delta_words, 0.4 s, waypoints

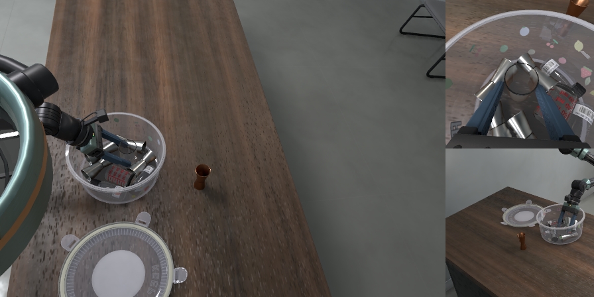R -140 815 523, 64 74 18, 27 0 -96, 57. Camera 1706, 14 81 57, 98 -17 0

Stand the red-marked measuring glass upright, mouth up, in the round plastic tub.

R left 10 up 15 tipaway 0 close 3
